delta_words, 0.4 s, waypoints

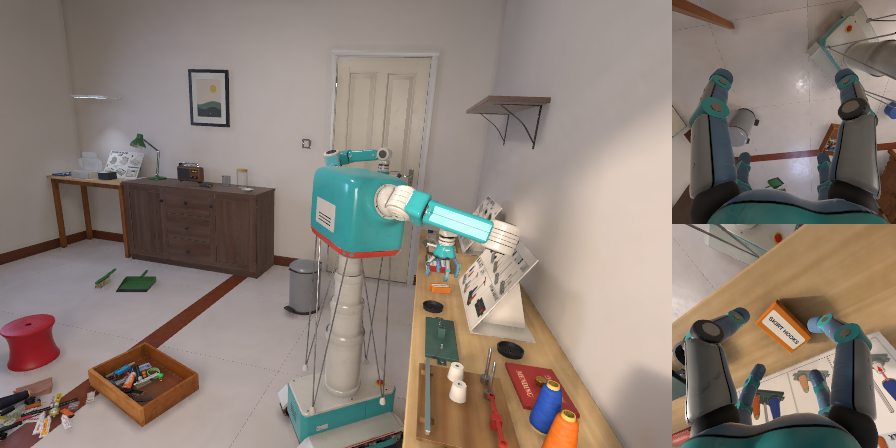R 444 522 1305, -1 100 0, 100 1 2, 96, tips 0 -55 123, 42 0 123, 0 55 123, -42 0 123. L 260 317 1895, 0 100 0, 39 0 -92, 126, tips 0 73 123, 73 0 123, 0 -73 123, -73 0 123. Base. Camera 1373, 1 25 97, 100 -5 0

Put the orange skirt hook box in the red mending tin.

R left 1 down 4 close 1t500499500i500500500m500500500r500500500 L left 1 away 1 tipaway 0 B500500498
